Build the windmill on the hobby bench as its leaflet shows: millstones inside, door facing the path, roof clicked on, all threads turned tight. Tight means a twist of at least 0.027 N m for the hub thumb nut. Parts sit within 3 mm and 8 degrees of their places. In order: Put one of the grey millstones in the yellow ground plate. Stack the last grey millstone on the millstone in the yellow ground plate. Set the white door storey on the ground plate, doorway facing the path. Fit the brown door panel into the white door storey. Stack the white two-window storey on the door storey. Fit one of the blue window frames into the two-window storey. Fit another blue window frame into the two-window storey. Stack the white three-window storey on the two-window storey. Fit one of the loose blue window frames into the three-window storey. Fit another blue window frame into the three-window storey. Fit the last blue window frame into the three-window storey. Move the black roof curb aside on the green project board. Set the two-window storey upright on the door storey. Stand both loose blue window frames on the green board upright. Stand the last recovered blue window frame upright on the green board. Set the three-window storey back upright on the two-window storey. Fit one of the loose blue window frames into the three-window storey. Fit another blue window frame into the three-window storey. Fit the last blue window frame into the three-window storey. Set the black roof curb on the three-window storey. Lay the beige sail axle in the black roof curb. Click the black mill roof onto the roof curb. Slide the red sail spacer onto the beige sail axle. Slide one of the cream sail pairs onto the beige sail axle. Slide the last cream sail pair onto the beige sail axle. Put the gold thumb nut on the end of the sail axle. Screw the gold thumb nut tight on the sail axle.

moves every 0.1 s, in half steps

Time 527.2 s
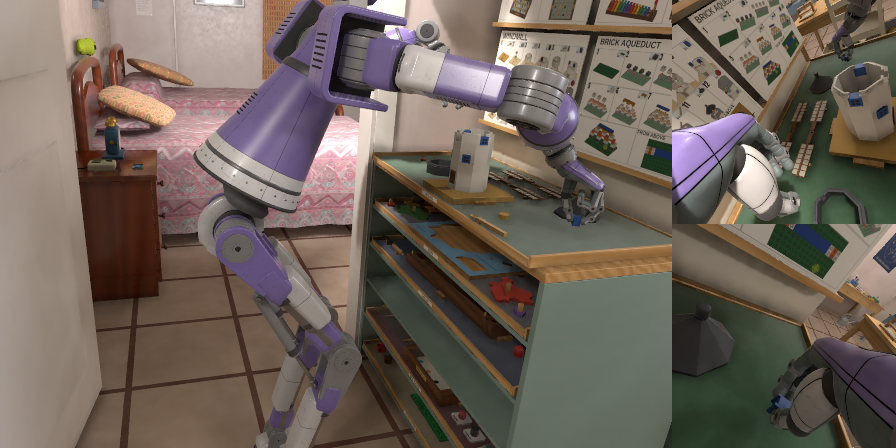C520 R642594540501600500598500479011t515535624i524561625m507560626r490541561e584526480 L592553665500600500412500548026t515473624i523433625m506433625r490460566e507538684

R458422548500486500500
R445424564498484500500e510466512
R440430571498484500500r500501497e516466525
R437438575500484502500e518470535
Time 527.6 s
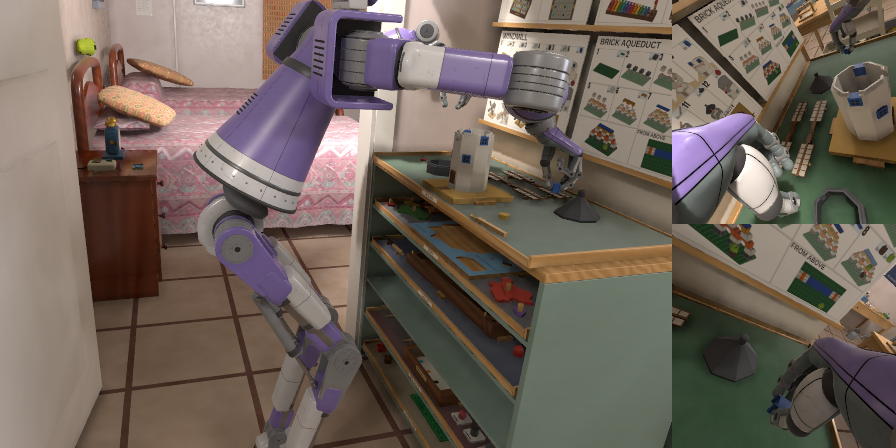C520 R631579553501600500600499490011t515535624i524561625m506560625r490541558e586519482 L592553665500600500412500548026t515473624i523433625m506433625r490460566e507538684

R435440576500484502500
R432444578500486502500r500501499
R432446580500486500500
R432450582500484500500e520470562
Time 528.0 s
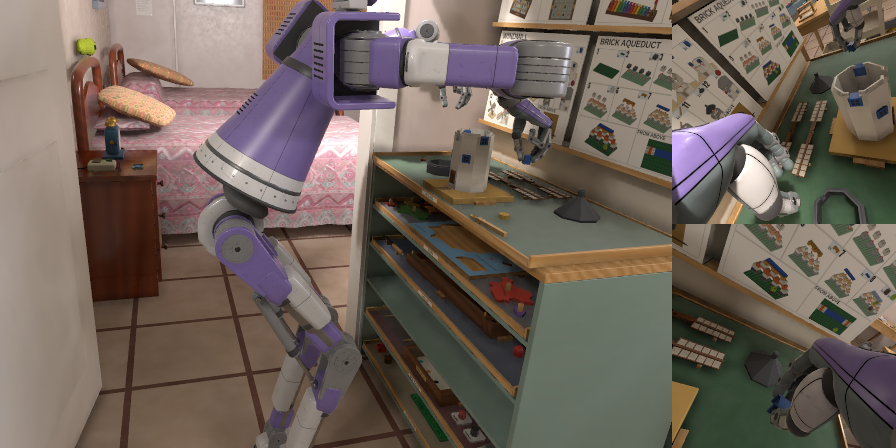C520 R617567570501600500600499501011t515535624i524561625m506560625r490542556e590515492 L592553665500600500412500548026t515473624i523433625m506433625r490460566e507538684

R430452582500484500500
R427454583500484502500
R427456583500484502500
R429460584500484500500e508474584
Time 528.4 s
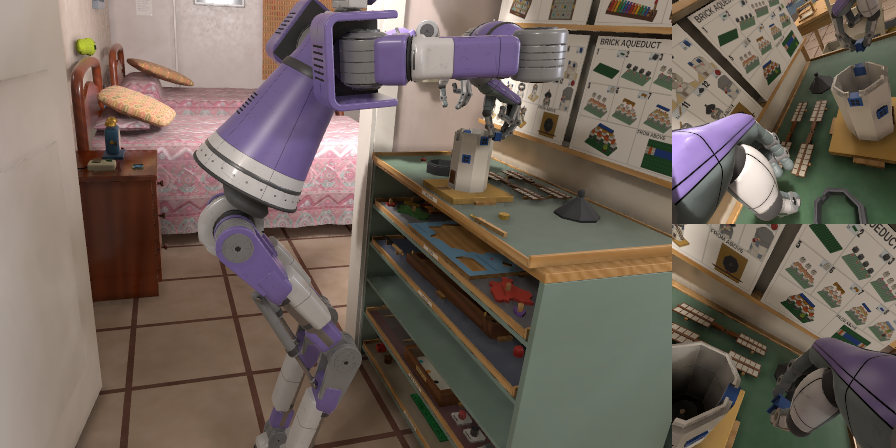C520 R603558587501600500599499512011t515535624i524561625m506560625r490542556e594509508 L592553665500600500412500548026t515473624i523433625m506433625r490460566e507538684

R427464585500484500500e503474590
R430474582500482502500e498480587
R433482576500480502500e493482580
R452504555502484500500
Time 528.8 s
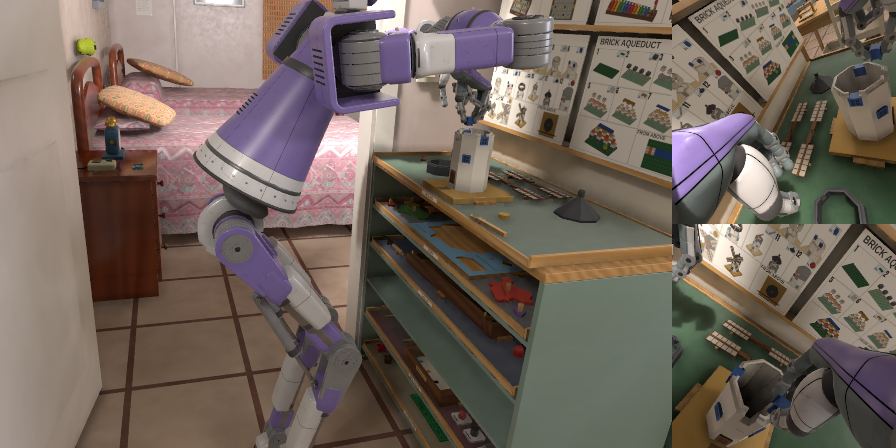C520 R589553603501600500597499525011t515535624i524561625m506560625r490542556e594505526 L592553665500600500412500548026t515473624i523433625m506433625r490460566e507538684

R472522532502488500500
R490522511
hold
hold
hold
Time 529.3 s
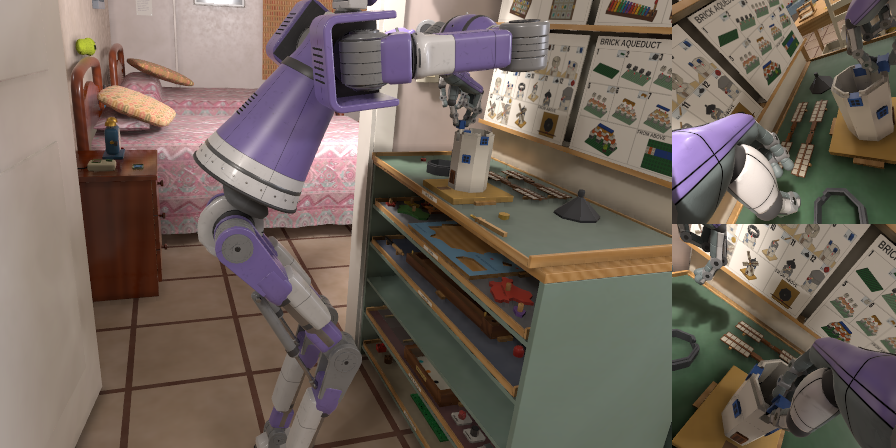C520 R586556606501600500596499528011t515535624i524561625m506560625r490542556e593506530 L592553665500600500412500548026t515473624i523433625m506433625r490460566e507538684

R502508500502496498500
R502514498505492497500
R500514498
R500510498
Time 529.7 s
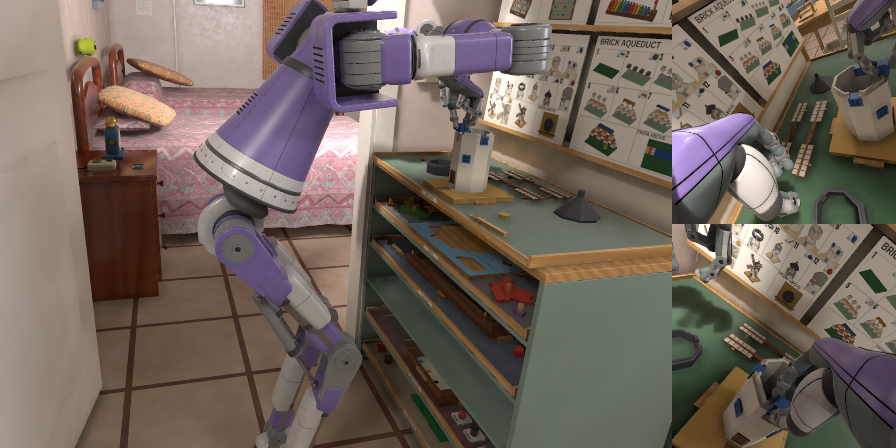C520 R587558606502600502595497532011t515535624i524561625m506560625r490542556e594508528 L592553665500600500412500548026t515473624i523433625m506433625r490460566e507538684

R500510500500498500500
R500512500
hold
hold
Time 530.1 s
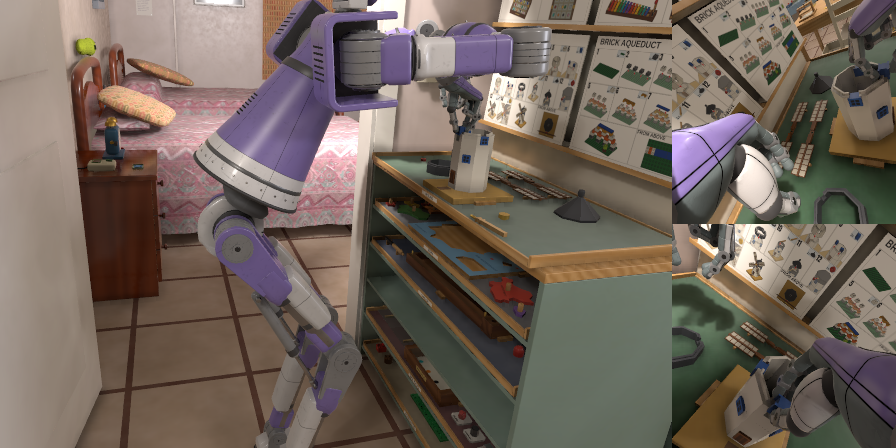C520 R587560606502600502595497533011t515535624i524561625m506560625r490542556e594509528 L592553665500600500412500548026t515473624i523433625m506433625r490460566e507538684

hold
R500510500
R500520500500498498500
R500524500
R500520500
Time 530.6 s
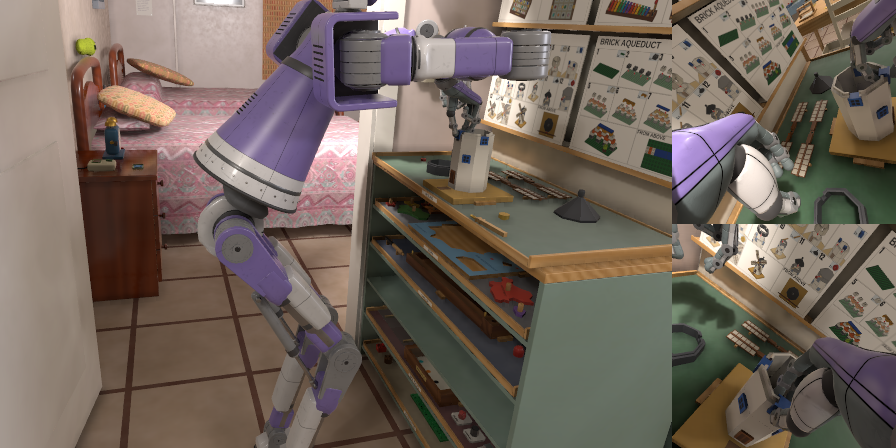C520 R587563606503600502594497533011t515535624i524561625m506560625r490542556e594511528 L592553665500600500412500548026t515473624i523433625m506433625r490460566e507538684

R500510500502498500500
R500504500
R500500500500500500500
hold
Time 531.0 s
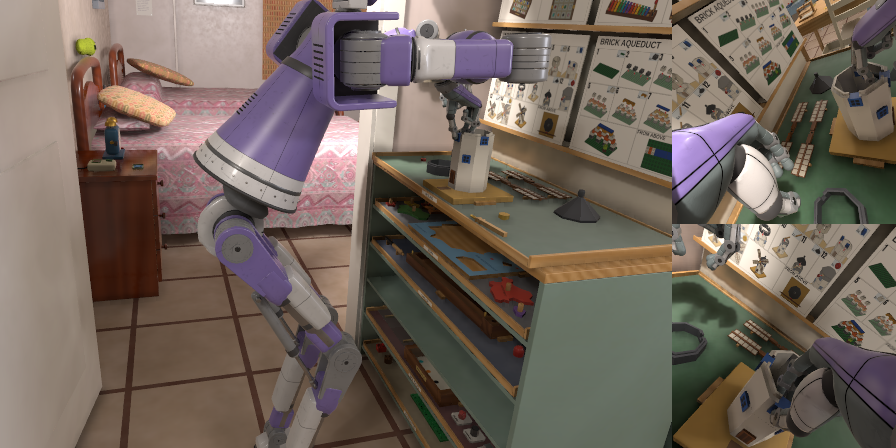C520 R587565606503600503594496534010t515535624i524561625m506560625r490542556e594512527 L592553665500600500412500548026t515473624i523433625m506433625r490460566e507538684

hold
Rt500508498i499496499m500496499r500501500 L496526497505516497500t500503500i500497500m500498500
Rt500503499i500499499m500499499r500501500 L493556495507532493500t500508500i500492500m500492500
Rt500499500i500501500m500501500r500499500 L489586494510542491500t500513500i500487500m500487500
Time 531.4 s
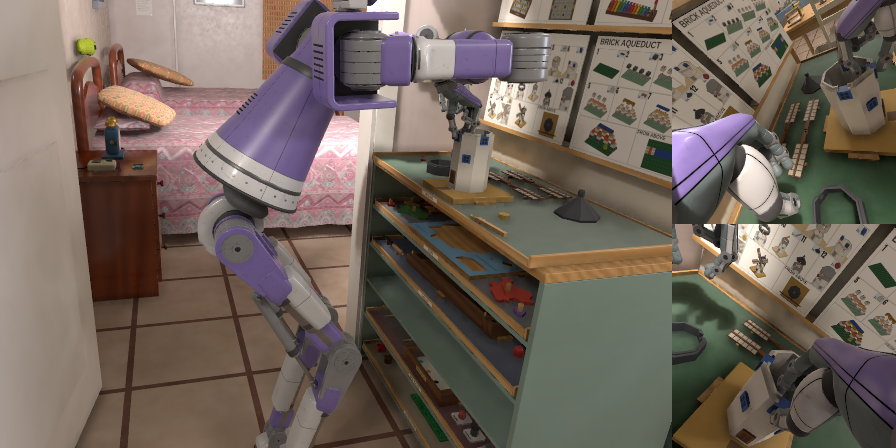C520 R587565606503600503594496534011t515534624i524561625m506560625r490543556e594512528 L591558665503600503418501557031t515476625i524430625m506430626r490460566e505540683

R500498500t500499500i500501500m500501500r500499500 L487600494510542489500t500517500i500484500m500483500
R500482500t500498500i500502500m500502500 L487612494512544490500t500518500i500482500m500482500
R500462500t500498500i500503500m500503500 L489612494510542489500t500519500i500482500m500482500
R500452500t500494500i500506500m500506500r500500501e496464499 L496598497507534493500t500518499i500485500m500482499
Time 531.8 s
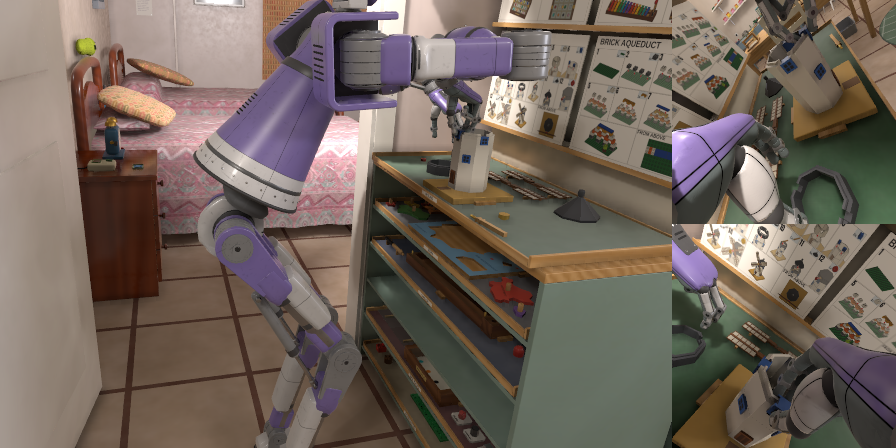C520 R587561606503600503594496534016t515532625i524563625m506562625r490542556e594510527 L589580664512599508439501579073t515497625i524409626m506409626r490460566e500548682

R505450497i500504500r500499505e497464491 L500584500507524495500t500514498i500488499m500487499
R519446485500498500500r500498506 L502550500505512497500t500508499i500493499
R534448469498496502500r500498506 L500518500502504498500i500496499m500497500
R553452450498494502500r500499505 Lt500501500
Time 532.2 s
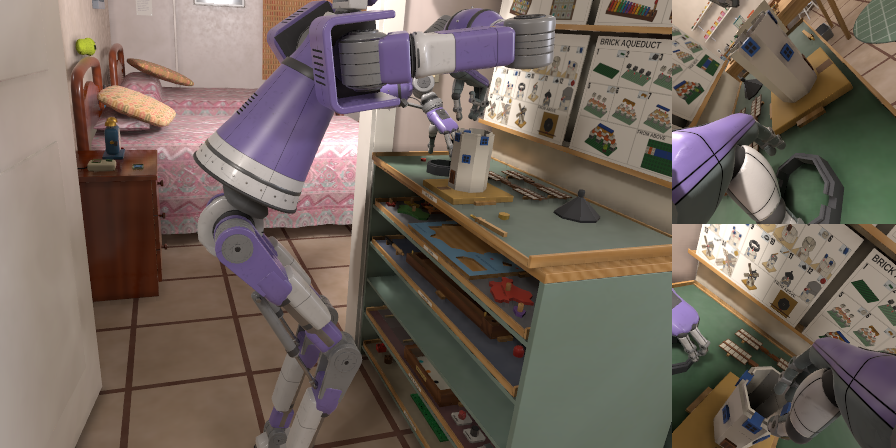C520 R590550603503600502594497535025t515527625i524567625m506567625r490540562e594504522 L589591664515598509448500586096t515511623i524396625m506396625r490460566e500552680

R567458436498492502500
R575466427498492500500
R575470427498494500500r500500501e489498407
R575474427498494502500e484500414
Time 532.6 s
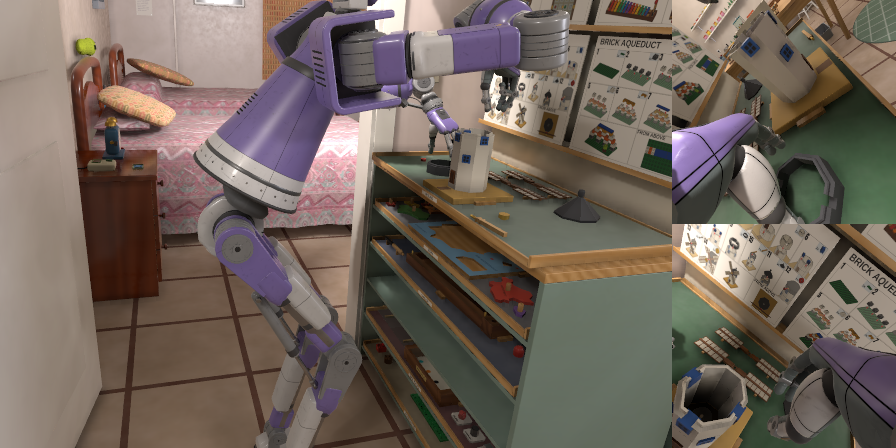C520 R604543589502600501592498540026t515527625i524567625m506567625r490540565e592503503 L590591664515598509448500586096t515511623i524396625m506395625r490460566e500552680

R577474430500494502500e481502422
R567480436500494502500e482506436
R555484448498494500500e485504453
R531492471498496500500e492504474
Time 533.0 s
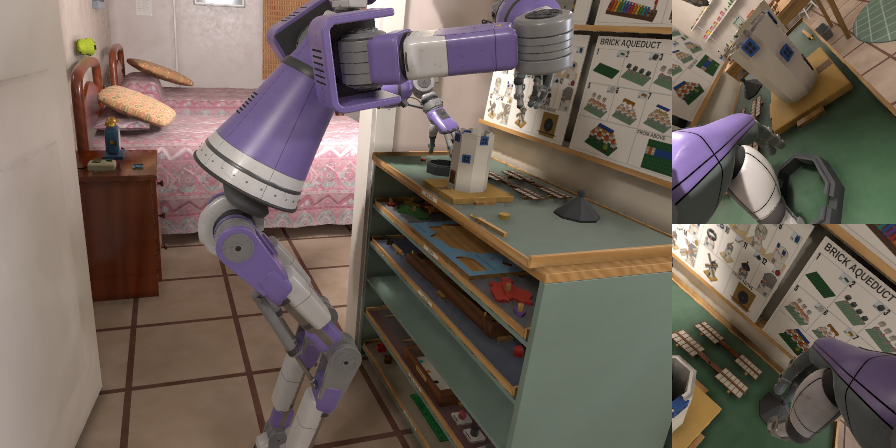C520 R618538575501600500590499544026t515527625i524567625m506567625r490540566e588504490 L590591664515598509448500586096t515511623i524396625m506395625r490460566e500551679

Re499502492
R500500500
hold
L500502500
R500500500 L504518501
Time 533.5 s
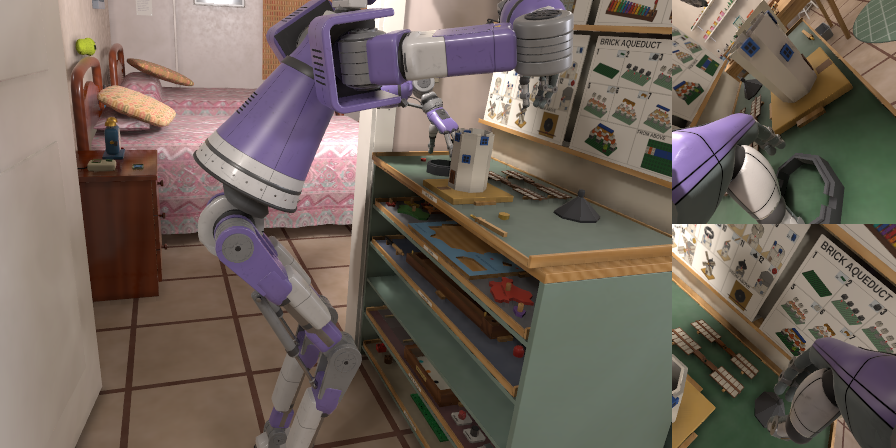C520 R619538574501600500589499545026t515527625i524567625m506567625r490540566e588504489 L590591664515598509448500586096t515511623i524396625m506395625r490460566e500551679

L506536503
L506540503
L504534503
L502520502
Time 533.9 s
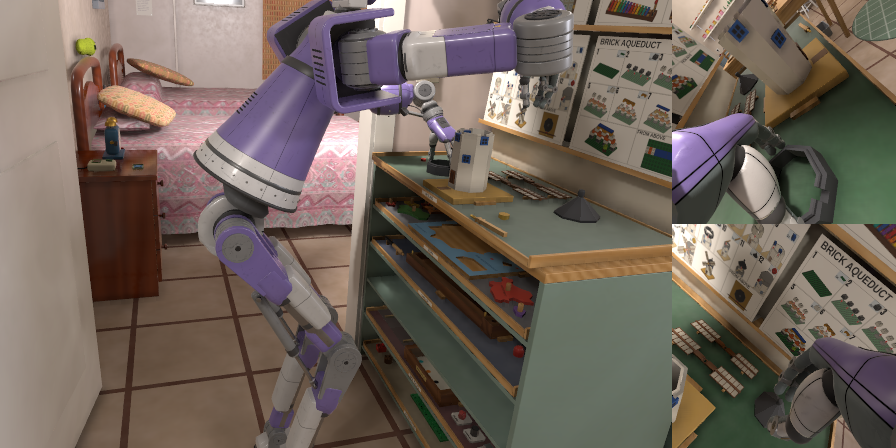C520 R619538574501600500589499545026t515527625i524567625m506567625r490540566e588504489 L591598664515598509448500586096t515511623i524396625m506395625r490460566e501554678

L502506502500500500500
hold
L500500500
Lt500494501i500506501m500503500
Lt500492501i500508501m500506500
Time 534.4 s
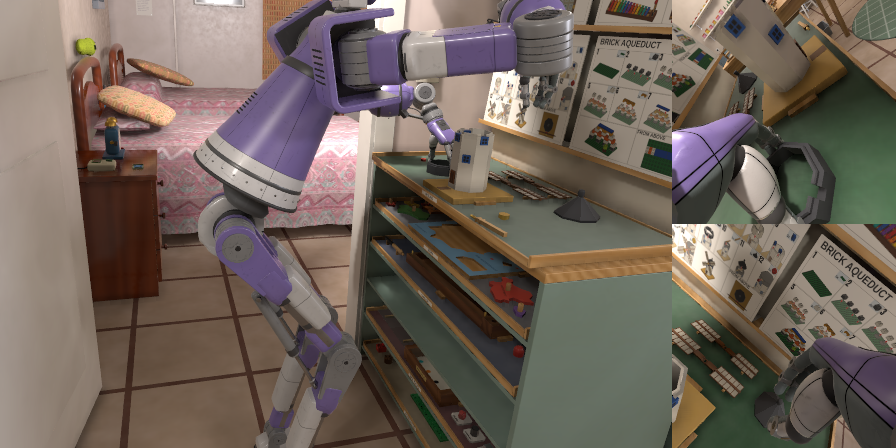C520 R619538574501600500589499545026t515527625i524567625m506567625r490540566e588504489 L591600664515598509448500586096t515510624i524397625m506396625r490460566e501555678

Lt500492501i500505501
Lt500499500i500500501m500506500
Lt500493502i500504501m500502501
Lt500487503i499509502m500505501r500500497
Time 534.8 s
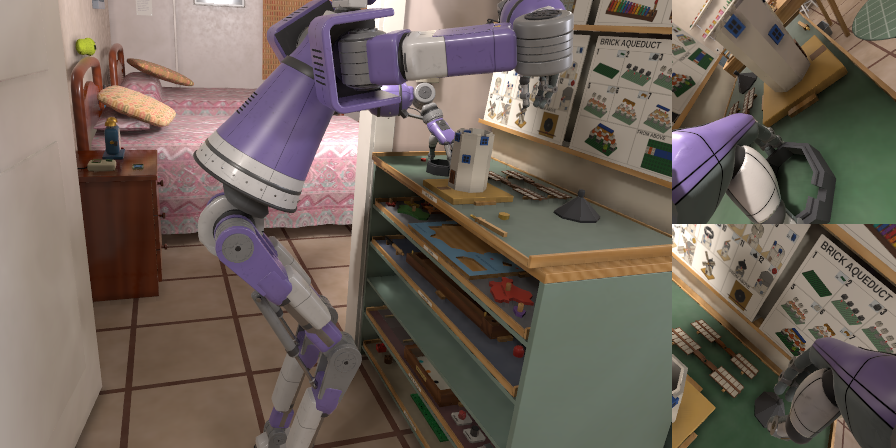C520 R619538574501600500589499545026t515527625i524567625m506567625r490540566e588504489 L591600664515598509448500586095t515509623i524398625m506400625r490460566e501555678

Lt500479503i499512502m500507501
Lm500508500r500500497
L500496500r500500497
L500474498t501481502r500500497
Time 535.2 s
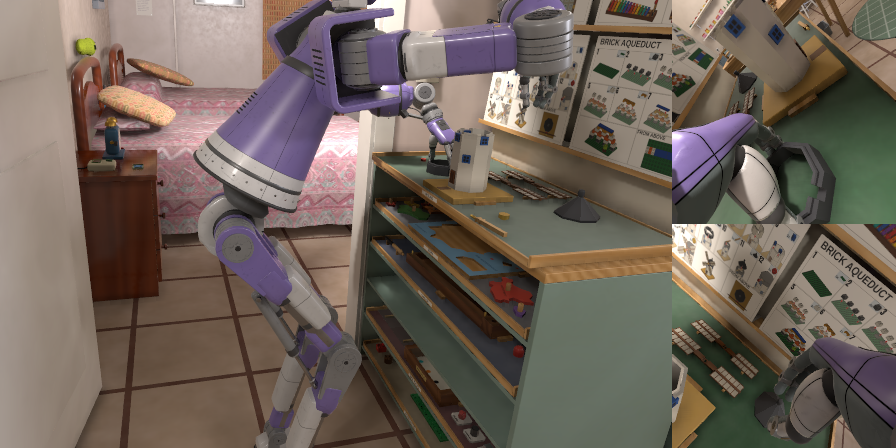C520 R619538574501600500589499545026t515527625i524567625m506567625r490540566e588504489 L591600664515598509448500586092t515507624i524400625m506400625r490460563e501554678

L501448496500498500500
L502422488500494500500r500500497
L504406478500490500500
L506400464500488500500
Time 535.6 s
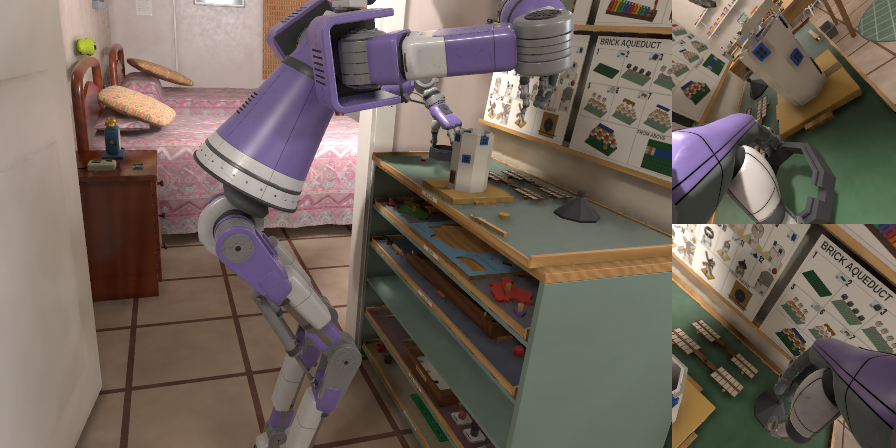C520 R619538574501600500589499545026t515527625i524567625m506567625r490540566e588504489 L591585662515598510445500584092t515507624i524400625m506400625r490460559e502550680

L506402452498486500500r500499498
L508408440498484502500
L509416435500482502500e534478504
L510422425500482500500r500499499
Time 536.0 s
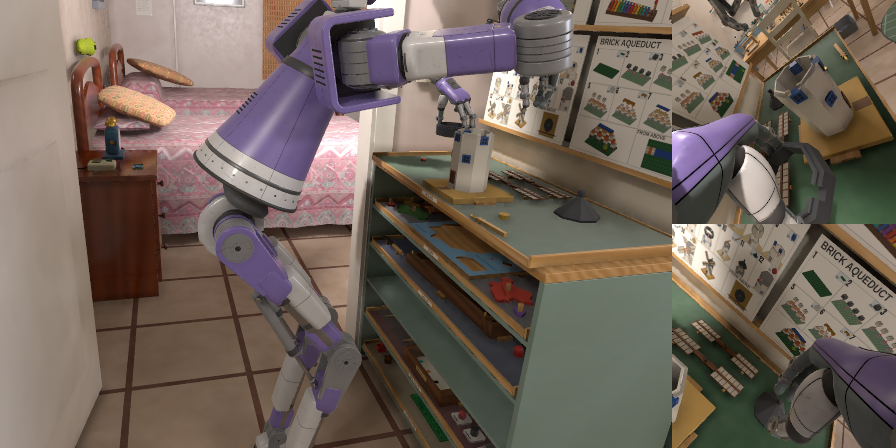C520 R619538574501600500589499545026t515527625i524567625m506567625r490540566e588504489 L592565650513599511436500577092t515507624i524400625m506400625r490459557e507545681

L509428420498482500500
L510434413498480500500
L513444409498478500500r500499499
L514452401500476500500
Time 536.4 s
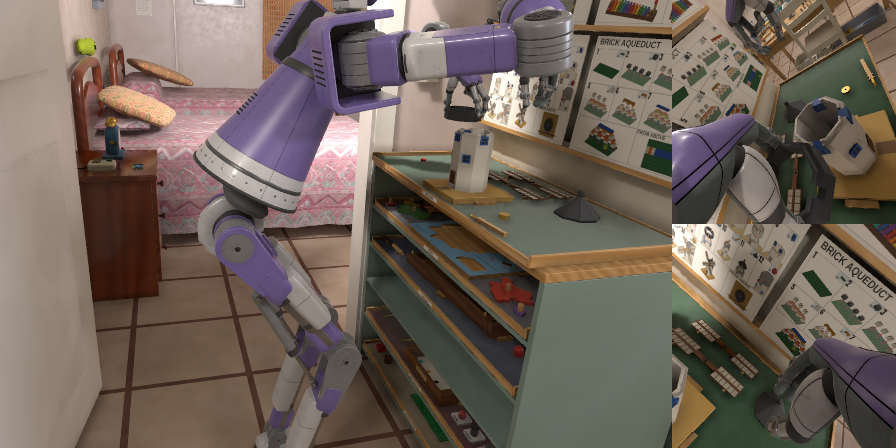C520 R619538574501600500589499545026t515527625i524567625m506567625r490540566e588504489 L594552633512599513425500566092t515507624i524400625m506400625r490458556e519542678

L512464401500476500500
L512484405498476500500
L510506416498476500500
L508528440500482500500
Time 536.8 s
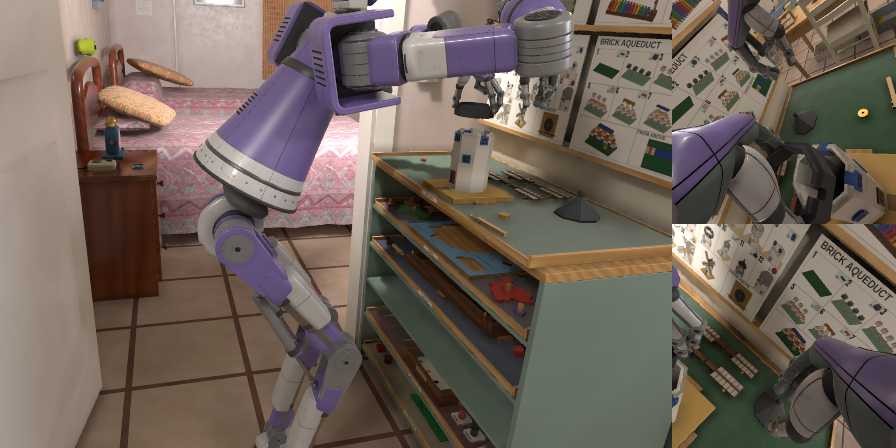C520 R619538574501600500589499545026t515527625i524567625m506567625r490540566e588504489 L597548613509599514415500552092t515507624i524400625m506400625r490457556e534541669

L503538468500488498500
L502530490
L498512498498498500500
hold
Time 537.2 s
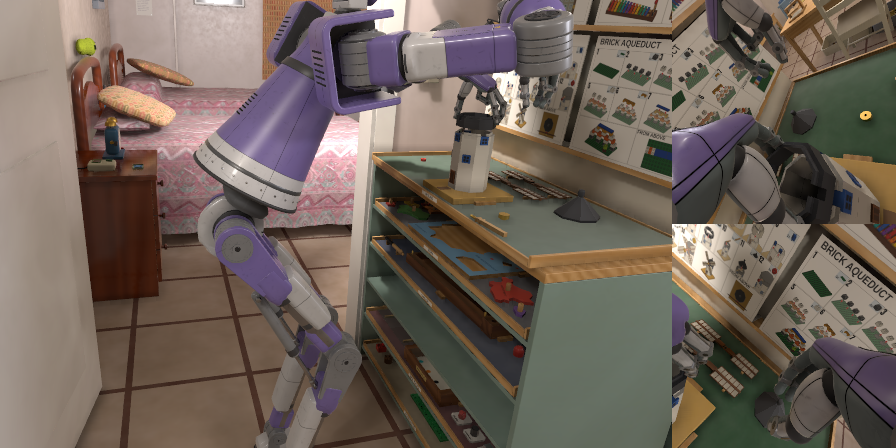C520 R619538574501600500589499545026t515527625i524567625m506567625r490540566e588504489 L597554609509599515412501547092t515507624i524400625m506400625r490457556e535545666

L500500500
hold
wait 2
L502500500
hold
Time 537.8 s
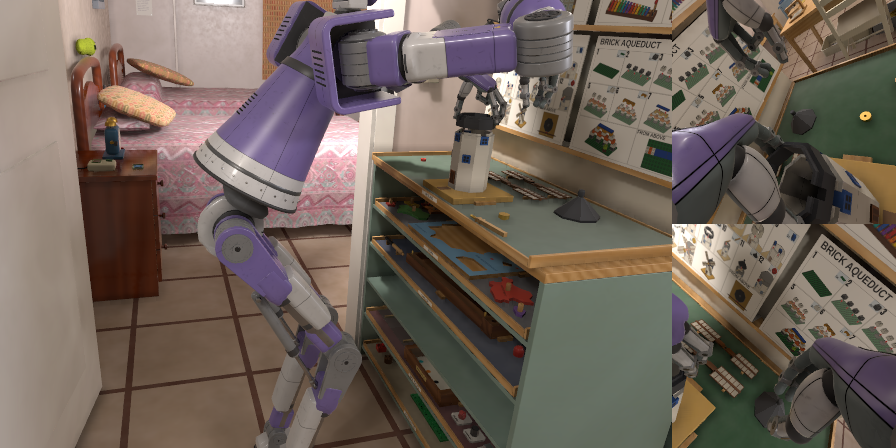C520 R619538574501600500589499545026t515527625i524567625m506567625r490540566e588504489 L597554609509599514412501547092t515507624i524400625m506400625r490457556e535545666

hold
hold
L500508500502498500500
L498516498
L498516498
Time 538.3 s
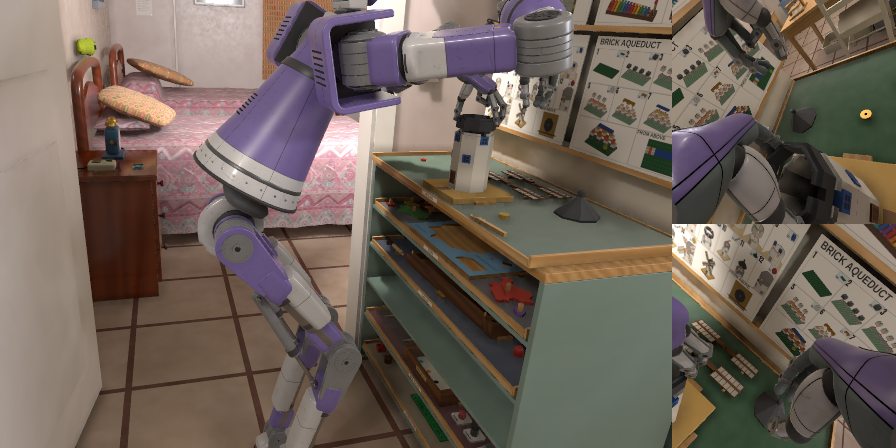C520 R619538574501600500589499545026t515527625i524567625m506567625r490540566e588504489 L597555609508598515411500547092t515507624i524400625m506400625r490457556e535545666

L500512500502500500500
L500508500
L500508500
hold
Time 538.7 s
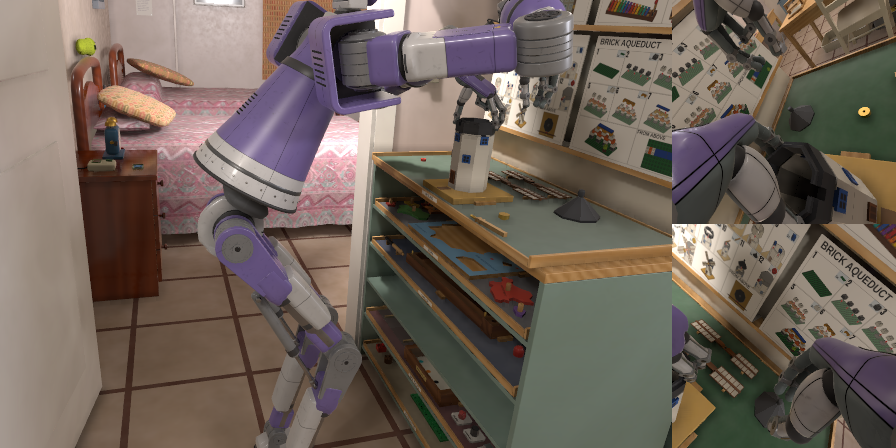C520 R619538574501600500589499545026t515527625i524567625m506567625r490540566e588504489 L597557609508598516411500547092t515507624i524400625m506400625r490457556e535546666

L500502500
hold
hold
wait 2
Rt500496501i499506502m500496498
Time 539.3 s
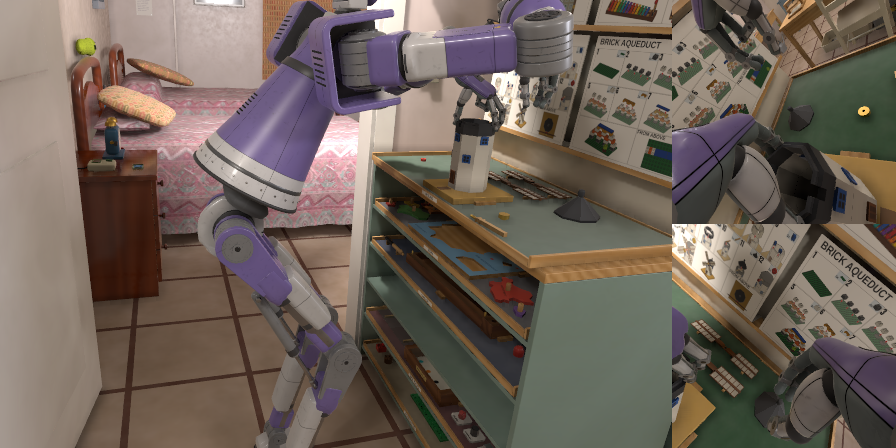C520 R619538574501600500589499545026t515527625i524567625m506567625r490540566e588504489 L597558609508598516411500547092t515507624i524400625m506400625r490457556e535546666

Rt500484502i498519503m499484486
Rt500471501i495529501m499479469
Rt500467498i495531497m500482458
Rt500476496i494521495m501492465
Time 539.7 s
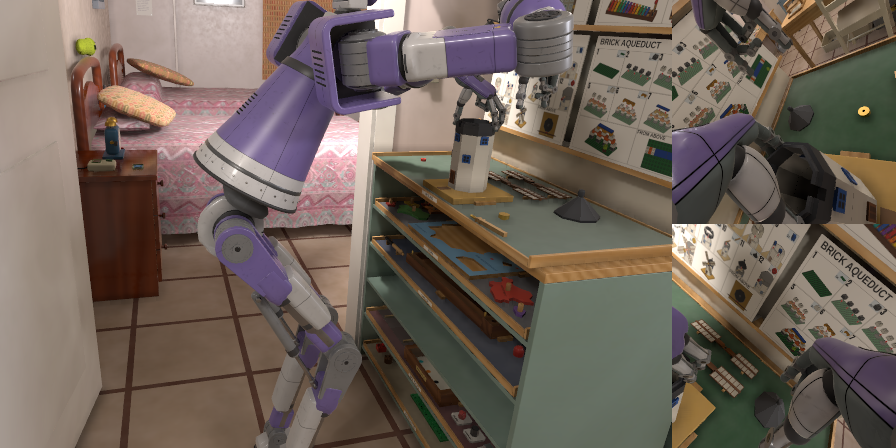C520 R619538574501600500589499545048t515506627i521591628m505548603r490540566e588504489 L597558609508598516411500547092t515507624i524400625m506400625r490457556e535546666

Rt500487497m501497483
Ri497504498m501499494
Rm500500497
hold
R500500500500498500500t500502501i499498501 Lt500486502i500507501m500506500
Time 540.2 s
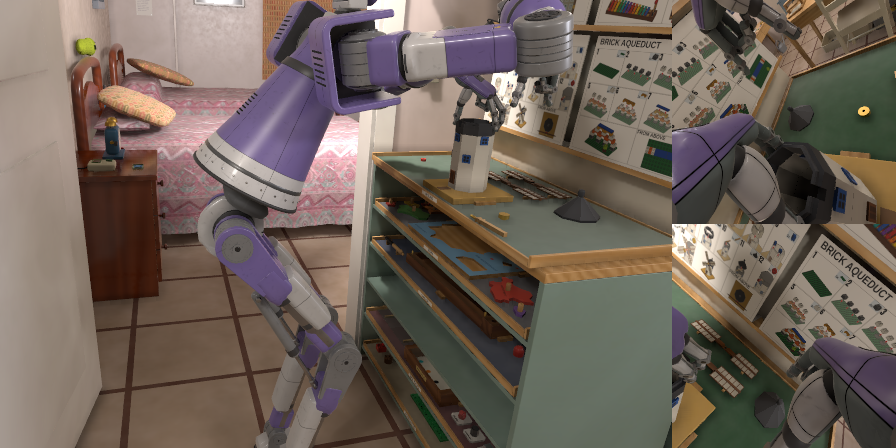C520 R619538574501600500589499545070t515488623i515601625m506543575r490540566e588504489 L597558609508598516411500547092t515507624i524400625m506400625r490457556e535546666

R497506493500486502500t500508501i500496500m500500499 Lt500495501i500502500m500502500
R494516485501474504500 L500500500500502500500t500501500i500499500m500499500
R489530470503460507500i500496500e478522448 Lt500501500m500499500
R485542457503454507500i500495500 L500498500500500500500t500502500i500499500m500498500
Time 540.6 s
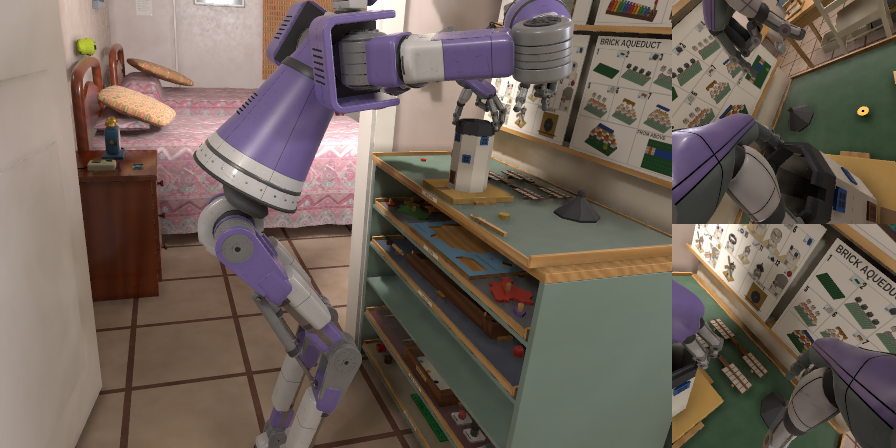C520 R618541571498600500580501559061t515495624i515597625m506543574r490540566e586507483 L597558609508598516412500547096t515509624i524398625m506398625r490457556e534546666

R482552448503452507500i500494500 L500482500500498500500t500502500i500499500m500498500
R481556446503452509500 L500466500t500502499i500497499m500497500
R480554448503454509500t500501499i500495500 L500456500m500498500r500501502
R482552450503458507500t500504500i500495500 L500454500i500499500r500501505
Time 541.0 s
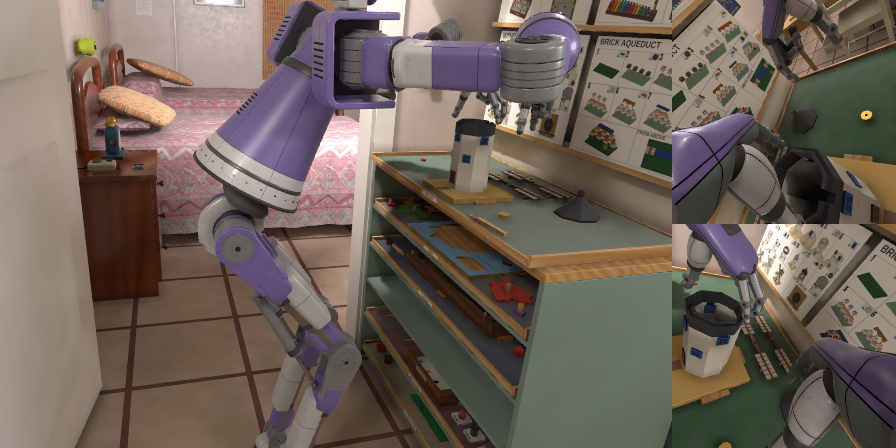C520 R614552560493600501556503583055t515497624i515590625m506543574r490540566e578514470 L597552609508598516411500547096t515512623i524395624m506396625r490457556e537543666

R480552450503458507500t500506500i500495500 L500448500t500499500r500503506
R482550450501460506500t500505500i500495500 L500450500t500499501r500502506
R482554450501460506500t500505500i500495500 L500468500r500501505
R482554450501460506500t500505500i500495500 Li500501500r500500504
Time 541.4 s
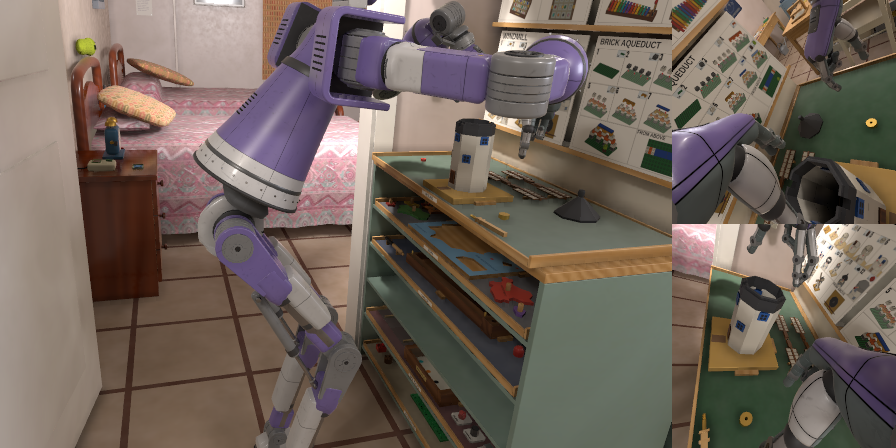C520 R609563550489599500529504596046t515503624i515584625m506543574r490540566e572519463 L597543609508598516412500547096t515510624i524395625m506396625r490460563e540538665

R480558450501458506500t500505500i500495500
R480558450503458507500t500505500i500495500 L500500500
R478564450503454509500t500505500i500495500
R478566450501454506500t500504500i500495500
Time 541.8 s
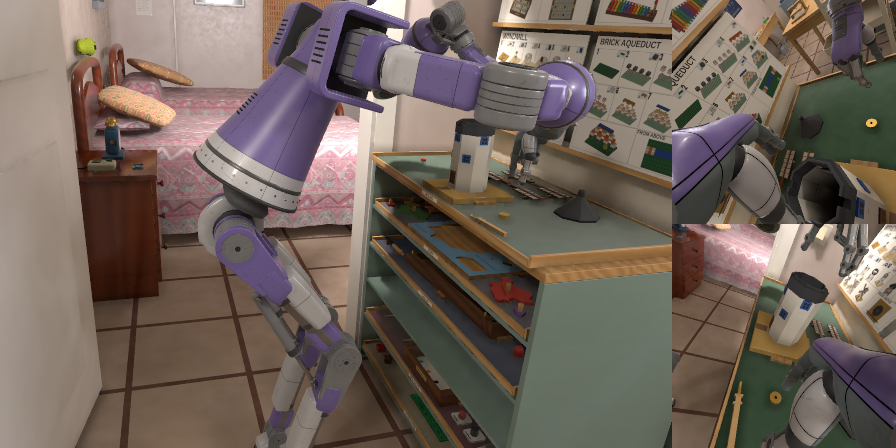C520 R605575539484599498499502600037t515509624i515578625m506543574r490540566e569524461 L597542609508598516412500547096t515511624i524396625m506396625r490460566e540538665

R475574453501452506500t500504500i500495500e503516505
R477578458501456506500t500504500i500495500
R482568473501466504500t500505500i500495500
R487558484499476504500t500505500i500495500
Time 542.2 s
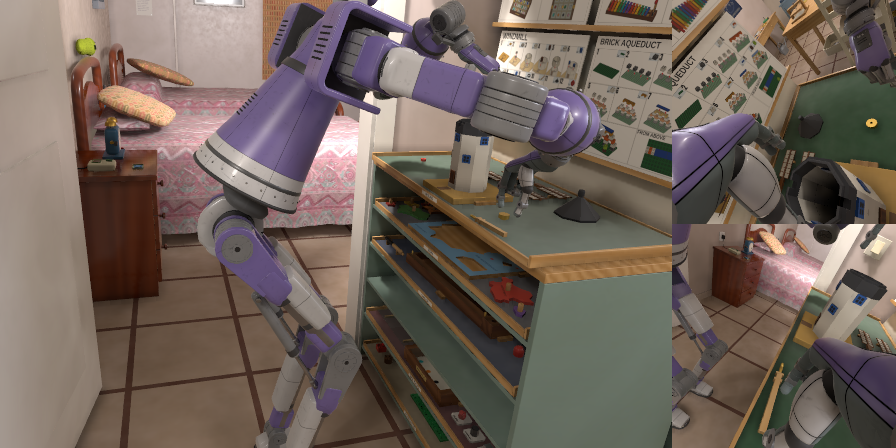C520 R600589531481598494471501596030t515513624i515573625m506543574r490540566e569528462 L597542609508598516411500547096t515511624i524396625m506396625r490460566e541538665

R493536493500488502500t500505500i500495500
Rt500505500i500495500
Rt500505500i500495500
Rt500505500i500495500
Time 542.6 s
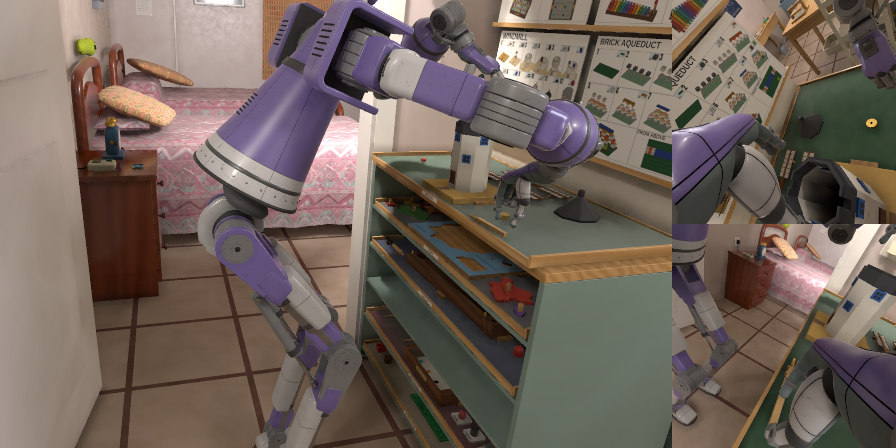C520 R599595530481598493464500593020t515519624i516566626m506543574r490540566e570530463 L597542609508598516412500547096t515511624i524396625m506396625r490460566e541538665

Rt500505500i500495500
Rt500505500i500495500
Rt500505500i500494500
Rt500505500i500494500
